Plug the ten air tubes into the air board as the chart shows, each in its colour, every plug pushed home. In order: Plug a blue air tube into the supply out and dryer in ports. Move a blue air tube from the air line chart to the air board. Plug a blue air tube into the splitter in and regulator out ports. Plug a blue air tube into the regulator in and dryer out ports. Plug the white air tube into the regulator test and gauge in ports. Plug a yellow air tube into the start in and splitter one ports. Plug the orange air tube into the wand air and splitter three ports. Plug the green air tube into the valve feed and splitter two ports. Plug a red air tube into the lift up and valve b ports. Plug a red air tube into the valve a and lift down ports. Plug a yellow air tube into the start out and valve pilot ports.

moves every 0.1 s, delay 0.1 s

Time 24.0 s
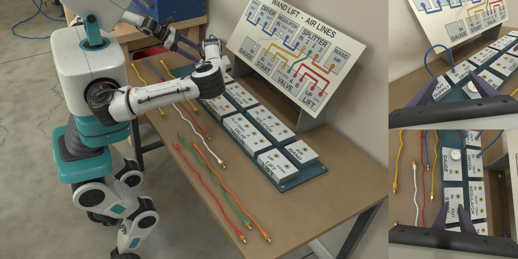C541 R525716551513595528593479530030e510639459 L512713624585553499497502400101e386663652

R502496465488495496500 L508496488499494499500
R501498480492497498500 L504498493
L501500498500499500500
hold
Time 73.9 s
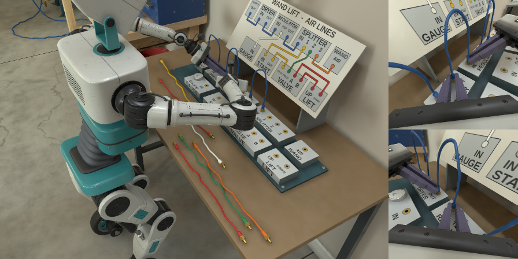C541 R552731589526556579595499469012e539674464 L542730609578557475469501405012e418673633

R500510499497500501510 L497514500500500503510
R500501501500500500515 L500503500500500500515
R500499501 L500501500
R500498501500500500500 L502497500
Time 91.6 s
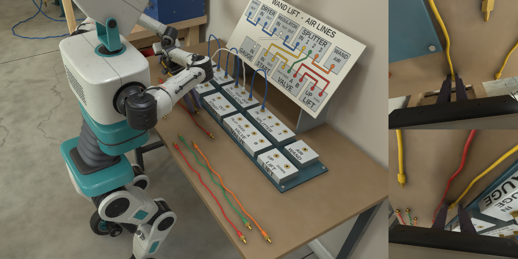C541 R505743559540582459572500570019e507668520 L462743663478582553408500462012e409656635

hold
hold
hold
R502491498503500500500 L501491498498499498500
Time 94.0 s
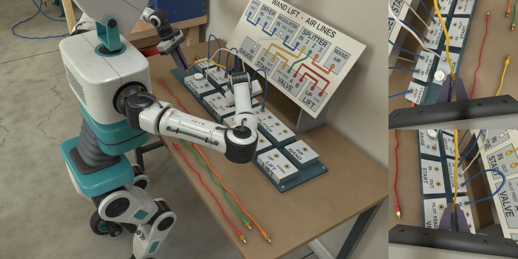C541 R558719532523578558593466510012e529664419 L498718593546587486442518421012e399654636

R523495494513509508500 L529495459489492489500e521501499
R523495494513510508500 L531495461489492489500
R522497495513510509500 L533496462489492489500
R522498497513510509500 L536497466489492489500
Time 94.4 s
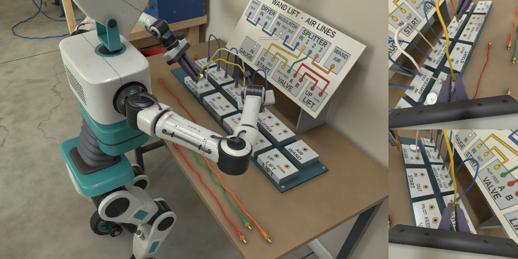C541 R566717529523570568597476493012e526666414 L509716577560578479453513413012e407655636

R523500500512510509500 L539499472489492488500
R524504507511510510500 L539504486489492489500
R523509513510510510500 L535509499489492490500
R518513513507507507500 L526514506492494492500e504525498
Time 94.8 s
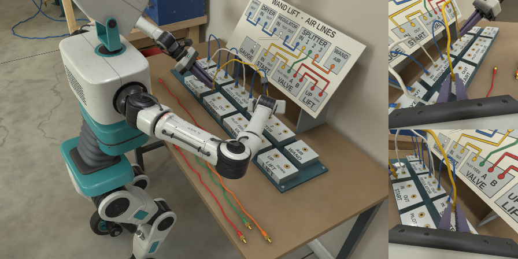C541 R578719532524559577596495473012e526669414 L527718567574562475466502406012e420667633

R512515508504504504500 L516515507496496495500
R506510503 L507510505
L502504503500499499500
R500500500500501500500
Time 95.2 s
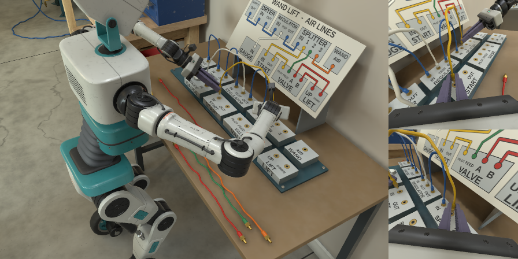C541 R581723534525557578595500470012e528672417 L531722568578558475469500405012e421672633

hold
hold
R500501500501499500500 L499502501500500501500
R500503500502499500500 L499504501
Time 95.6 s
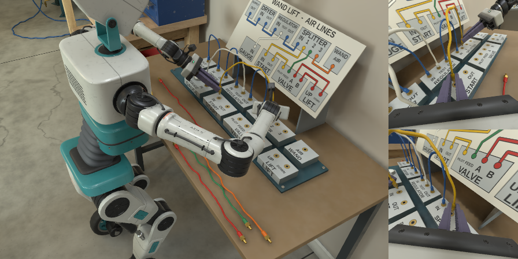C541 R581723534525557578595500470012e528672417 L531722568578558475470500405012e421672633

R500506499 L499507501
R500507500 L499509500
R499508500 L500509500
R499509500e501500502 L500509500
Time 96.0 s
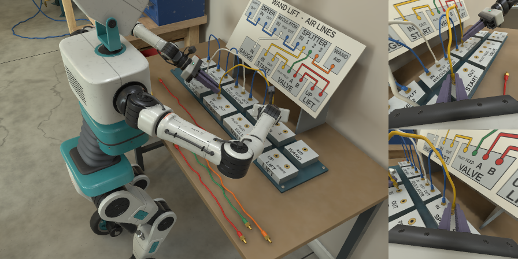C541 R581726534525556579595500470012e527673417 L531726569578558475470500405012e421674632

R500509500e501500502 L500509500501500501500
R499510500499500500500e501501502 L499510500
R498515498497500501500e501502502 L498514501500500502500
R497520498496500502500e502503504 L498517502500499504500
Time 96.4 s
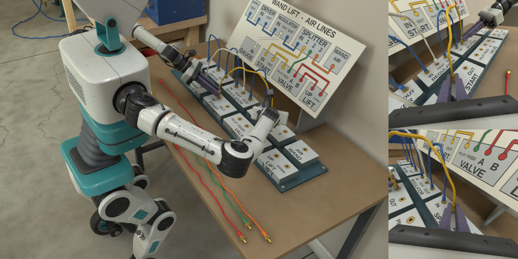C541 R581728534525555579595500470012e528673417 L531728568578558475469501405012e421675632

R497523497495500503500e502503504 L498520502501499505500
R497526497495499504500e503504506 L497523502501499506500
R497523497 L497521502
R496523496
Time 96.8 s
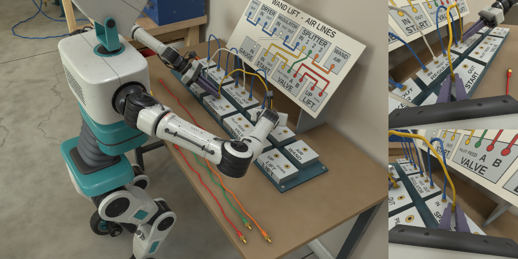C541 R581730534525555579595500470012e528674418 L531730568577559476470500405012e422677632

hold
hold
R498512498497500502510 L499509501500499503510
R499503499499500501515 L500502501500500500515
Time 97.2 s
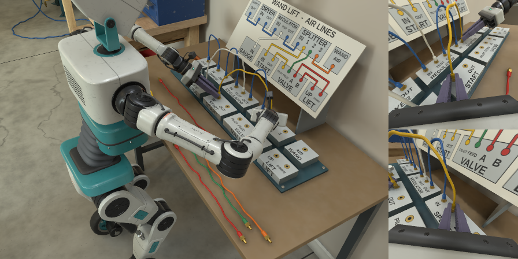C541 R581730534526555580595500469011e528674418 L530731568577558476470500405012e421677632

R500500500499500500500 L501500501
L501499500
hold
R499499498 L498498500500500500508
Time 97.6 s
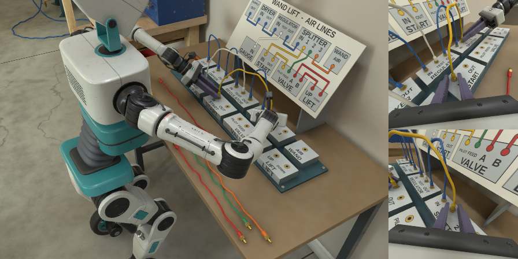C541 R581730534526555580595500469026e528674417 L531731568577558476470500405027e421678632

R497494492 L492493502
R495488486499499500500 L485488504500500501500e488488505
R494487485495496498500 L484487503501499505500e494478505
R493491488491493496500 L485491500502499509500
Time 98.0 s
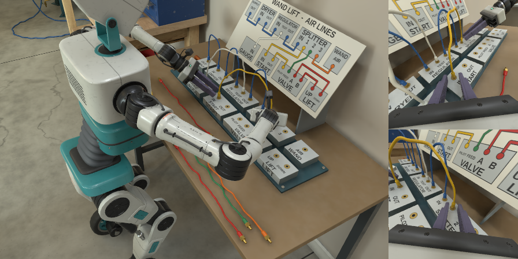C541 R579726529525557578596497472026e525671413 L525726570576560476470500404035e417673633

R495494491488491495500 L486494497502499512500
R496496492486490494500 L486496496502499514500
R499496493486490494500 L485496497503498515500
R501497492486491494500 L484496497503498515500
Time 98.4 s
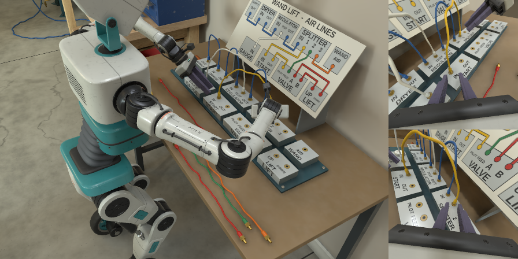C541 R577724525519570569598485487026e526668414 L519724569563575481473498404035e422663633

R502497491485491494500 L483496497502499514500
R504497490485490494500 L482497497502499514500
R505497491486490494500 L481498496503498514500
R505497490486490493500 L481498495503498514500
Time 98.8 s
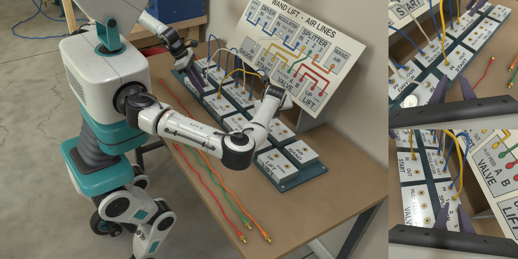C541 R579722522517581557597477504026e529666418 L512723568549586484475497403035e425657631

R505498489486490493500 L481497495502499514500
R506499489486491494500 L481497495502499514500e514485491
R507499490486491494500 L481498494503499514500
R508499489485490494500 L481499494503498514500
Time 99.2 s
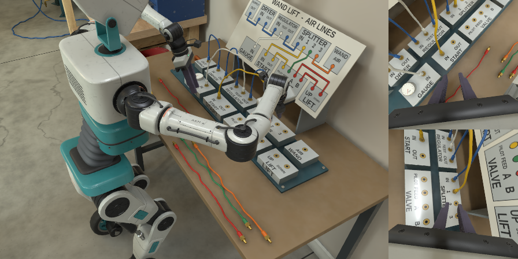C541 R581721516518590539592470526026e532663424 L503721565528596490478496402035e433650627

R508500489485490494500 L482500492502498514500
R508500489486491493500 L483500492502498514500
R509501489486491493500 L483500491503499515500
R509501489486490494500 L484501491503499514500
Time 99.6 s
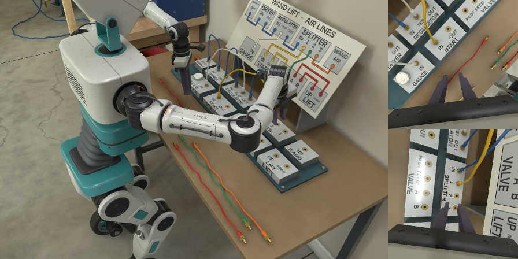C541 R584721512522595524585469543026e534661429 L496721562510599494482496402035e438647623

R508502489486490494500e504492513 L486502491502498514500
R508502489486491493500e503490512 L488502491502498514500
R506502489486491493500e503495511 L490502490503499514500
R504503489485490494500e502497509 L492503490503499514500
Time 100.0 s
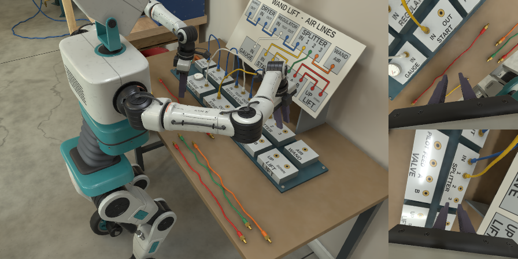C541 R588722506529595505573474564026e536657435 L489722558486599499485497401035e449647614

R502504490486490494500 L494503490502498514500
R501504490486491493500 L495504490502498514500
R499504490486491493500 L497505490502499513500
R498505490486490494500 L498506490503499513500
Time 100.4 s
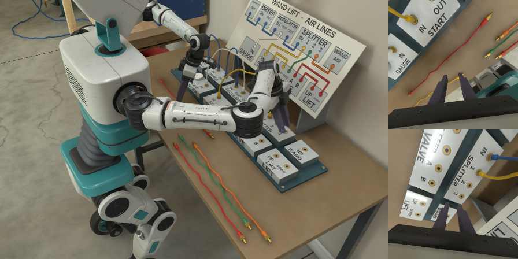C541 R589723502538592491562482577026e537656438 L487723554467595501488497401035e456649608

R498507492486490494500 L498507492503498514500
R498508493486491494500 L499508493502498513500
R498509495487492495500 L499508495502499512500
R499508497490493496500 L500507498502499510500e511506481
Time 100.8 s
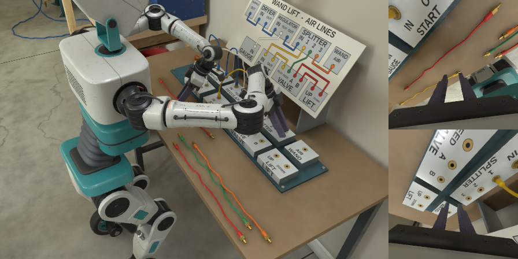C541 R587727499549584477547497588026e538656442 L486727550447585504491499400035e466656595

R500504499494496497500 L500505499e507500488
R500501500
L500500500500500500500
hold
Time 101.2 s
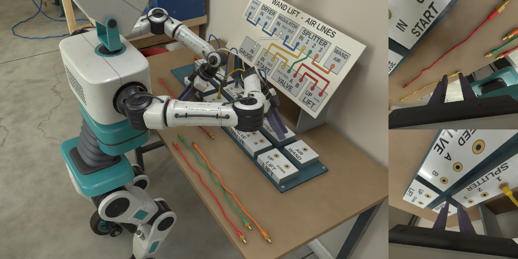C541 R588728499552582474544500590026e538657444 L486728550443582505491500400035e467656592

L500500500
hold
B500500493
B500500481
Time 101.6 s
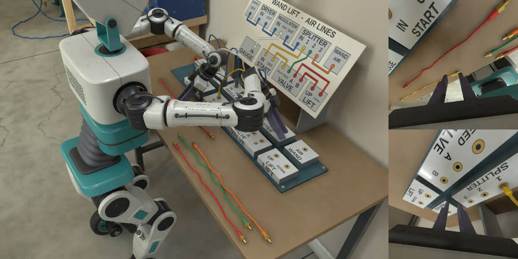C541 R588728498551582474544500590026e538657444 L486728550443582505491500400035e467656592

R500500499 B500500467
R500500498 B500500455
L500500499 B500500445
R500500499 B500500437
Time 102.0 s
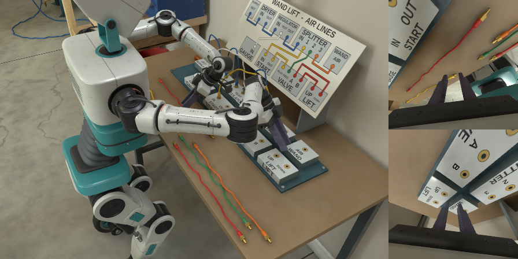C541 R586728475547582468556500583026e529657428 L492728541444582512478500402035e479656585

L501500499500501500500 B500500431
B500500427
B500500426
B500500427
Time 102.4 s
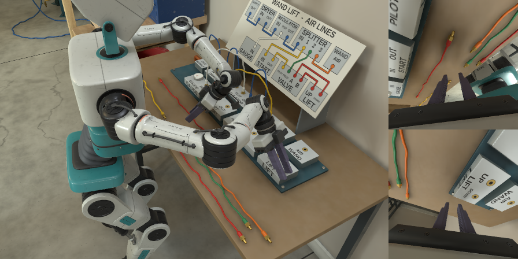C541 R576728439539582458573500569026e510657405 L499728523448582525457500410035e496656569

R499500500 B500500432
B500500439
R500500500 B500500447
B500500458
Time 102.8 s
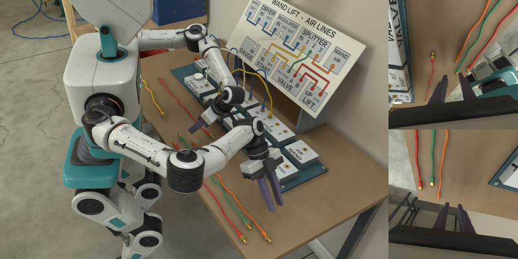C541 R561728411531582452584500554026e490657390 L502728508454582534440500420035e507656553

R501500501 L500500501 B500500470
B500500484
R501500502 L500500501500499500500
hold
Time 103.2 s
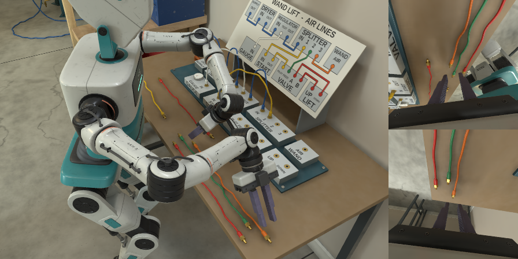C541 R556728403528582450587500549026e484657386 L502728503456582537436500423035e510656548

hold
hold
R499511498500501500500 L501510498
R498521497 L502521497500501500500
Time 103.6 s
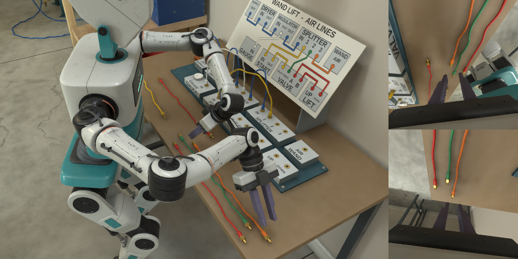C541 R556730403528582450588500548026e484657386 L502730503456582537436500423035e510657548

R498526497500501500500 L502527497
R499525498500502499500 L501526498
R499519500 L500519500
R500511500500500500500 L501511500
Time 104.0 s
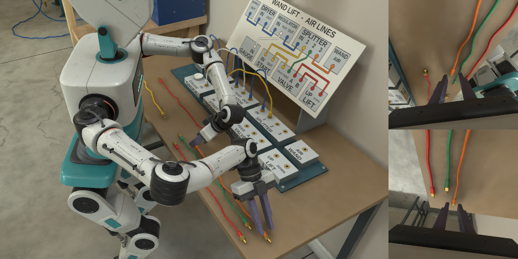C541 R555739402527582449589500546026e485661387 L503739502456582537436500423035e510662545

R500507500 L502505501
R500506500 L503501501
R500505500 L503502501
R500504500500500500493 L502504501
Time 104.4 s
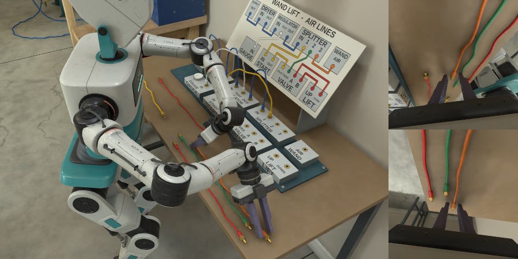C541 R555743402527582449589500546026e486663387 L504742502456582537436500423035e510664545

R500503500 L500505500
L500505500
hold
L500501500
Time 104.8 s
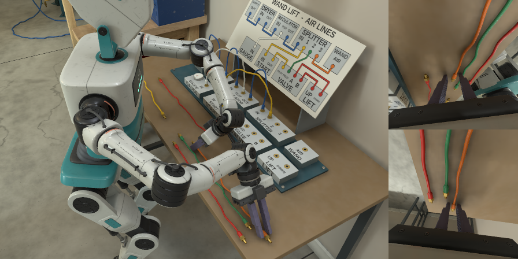C541 R555743402527582449589500546019e486663387 L504743503456582537436500423035e510665545

R500500500500500500480 L500500500500500500465
hold
hold
hold
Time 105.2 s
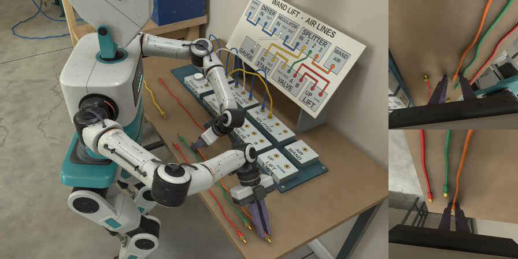C541 R555743402527582449589500546011e486664387 L504743503456582537436500423034e510665545

hold
hold
hold
hold
R502491501504500499500 L501492502499501497500
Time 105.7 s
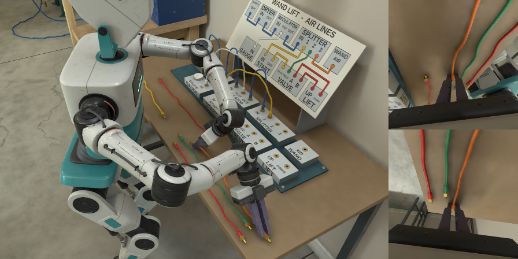C541 R555743402527582449589500546011e486663388 L504743502456582537436500423012e510665545

R505482503508500499500 L504483504498501493500
R509477507513501498500 L510477507497501489500
R514477511516501498500 L515478509496501487500
R518480515518502498500 L519480510495501486500
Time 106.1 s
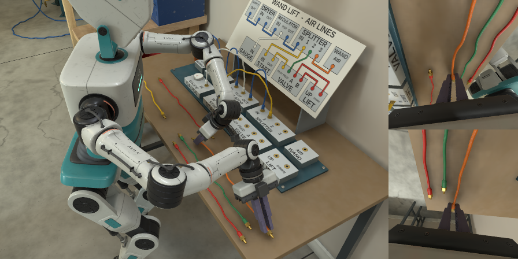C541 R558736405528588461589491545011e482660384 L507736505468588534435505425012e510654553

R520483518518503497500 L522483511495501485500
R520485520518503497500 L524486511495501485500
R519487522518503497500 L525487510495501485500
R519488524518504498500 L527488509494500486500
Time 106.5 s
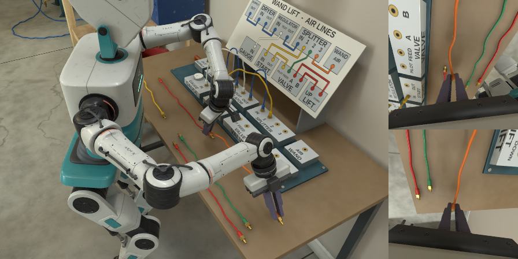C541 R566729412531594485590477537011e482660384 L517729509489596527436514425012e509645564

R519490525518505498500 L528490508494499486500
R519491526518505498500 L529491507494499485500
R518492527518506498500 L529492506493500485500
R517492528518507499500 L529492505493499486500
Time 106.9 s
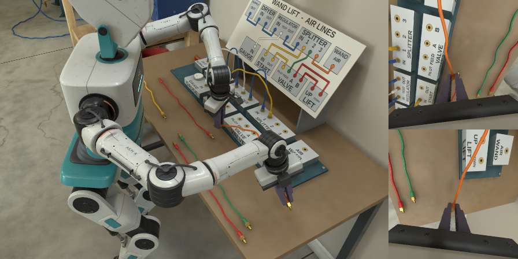C541 R575724423533594508591466522011e485662386 L529725512511598517440520423012e507640573

R517493529517507499500 L530493505493498486500e494493518
R518493530517507499500 L531493503493498486500e494494517
R516494531517508499500 L531494502492498486500e495498516
R516494532516508500500 L532494502492498487500
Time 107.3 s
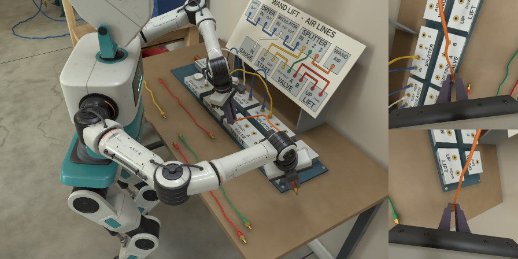C541 R582722434536590526592462504011e488664390 L541722514528596508445523419012e505638579

R516494533516509501500 L533494502492498487500
R515494534516509501500 L534495501491497487500
R514495534516510501500 L533496499491497487500
R514495535516510501500 L534496498491497488500
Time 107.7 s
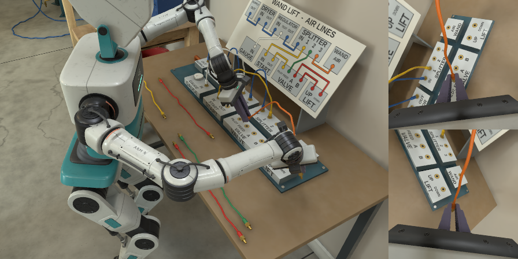C541 R589719449540581542592464483011e492668395 L555719514546589497453522414012e504640586

R514497536515510502500 L535496498491497488500
R514497538515510503500e509505515 L535497497490497488500e500510507
R513498538515511503500 L535497496490497488500e501511504
R513498538515511504500 L536498496489497489500e502515504
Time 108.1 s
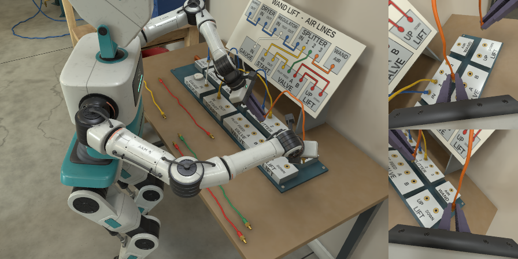C541 R595718465545572554588474461011e495671401 L571718512561578487460516410012e504644589

R513501537514511504500 L536500497489496489500
R514503535514511504500 L534503500489496489500
R515506529513511505500 L530506502489497490500
R513510520510508504500 L521511504491498493500
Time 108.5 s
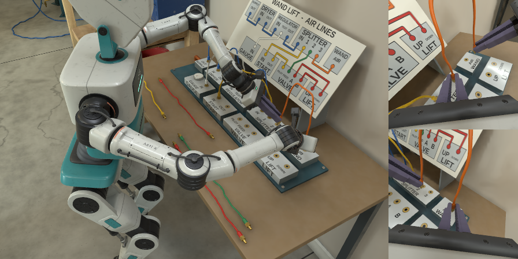C541 R602718481550562560581490443011e499675409 L586718511573565480468507406012e505652590

R509513512506505502500 L513513505494498496500
R505509504503503501500 L506508503
R502503501 L502503501500500499500
hold
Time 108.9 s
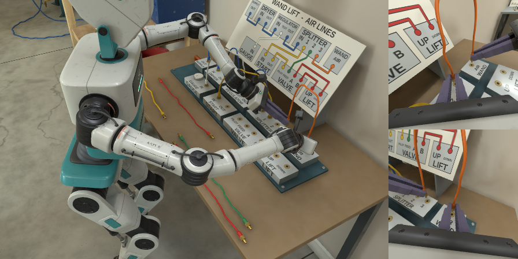C541 R606722487553558562576500435011e501679416 L593722513578558475470500405012e505661592

hold
hold
R499502499501500499500 L499502498500500499500
R499504498502500498500 L498504497
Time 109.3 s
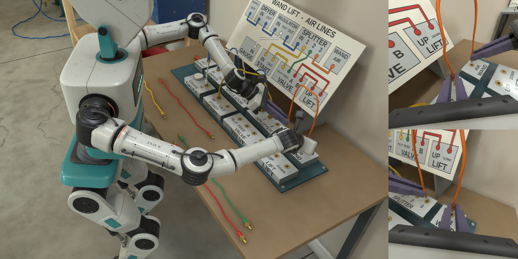C541 R606722487553557562576500435011e501679415 L593722513578557476470500405012e505661592

R499507498 L499507497
R500509500 L500509499
R500510501 L500509500e500503500
R500509501 L500508500e501502499
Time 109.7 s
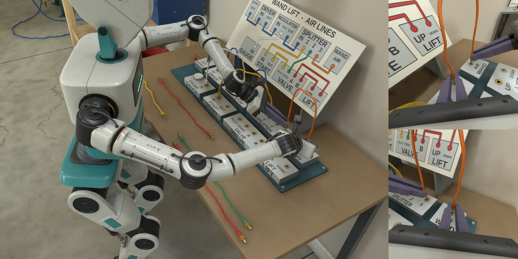C541 R606725486554556563576500435011e500681415 L592725512579557476470500405012e505663591

R500509499e499503501 L500509500e500504499
R500510499e501504503 L499511501500500501500e500505499
R499514499498500501500e501504504 L498515502500500502500e501504499
R499519498497500503500 L498520503501500504500e502505496
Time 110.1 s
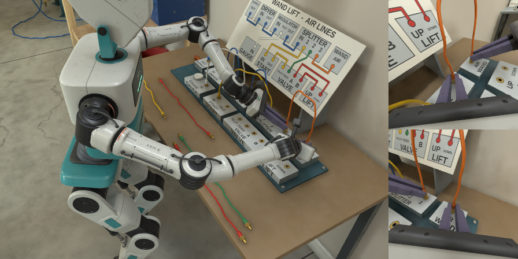C541 R606729486555555563576500435011e500684416 L592728512579556475470500405012e506665591

R498522498496500503500 L498522503502500505500
R498525498 L497526503
R498522498496499504500 L497523503502499505500
R498522498496499504500
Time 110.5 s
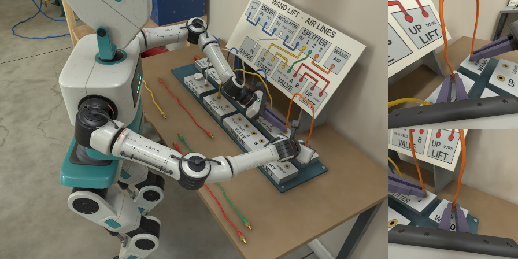C541 R606731486555555562576499435012e500685417 L592730512579556475470500405012e506666590

hold
hold
R499511499498500502510 L498512502501500503510
R500503499499500501515 L500502500500500501515
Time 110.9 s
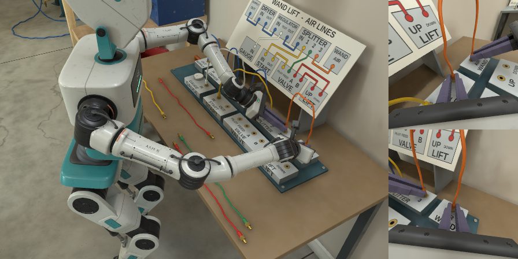C541 R606731486555555563576498435012e500685416 L592730512579556475470500405012e506666590

R500501500499500500500 L500500499500500501500
hold
L500499500
R499497499 L499498501
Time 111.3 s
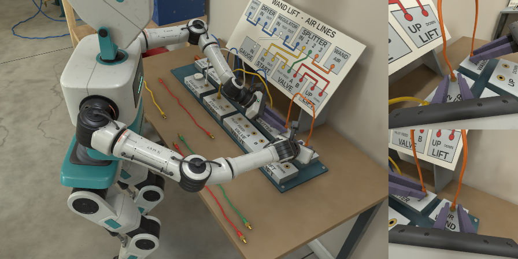C541 R606731486555555562576498435027e500685415 L592731512579556475470500405027e506667591

R495493493 L492494503
R489488487499499500500 L484488504
R482486484494497501500 L477485500503502504500
R478487482489494502500 L473487496507504508500e499470499
